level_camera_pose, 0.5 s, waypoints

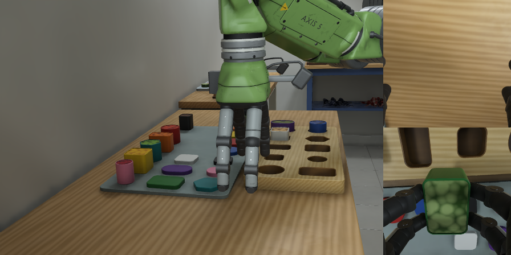R 125 234 993, -1 100 0, -31 0 -95, 41, tips 18 -28 146, 18 28 146, -18 28 146, -18 -29 146. L 68 204 589, 0 100 0, -28 0 -96, 126, tips 18 74 147, 18 -74 147, -18 -74 147, -18 74 147. Base. Camera 342, -1 24 97, 100 5 0
R531559498499600500469500405041t500500500i500500500m500500500r500500500 L517551397500600500472500404126t500500500i500500500m500500500r500500500 B500500500

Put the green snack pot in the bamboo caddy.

R555562464500600500472500404026t500512497i500482495m500483495r500518495
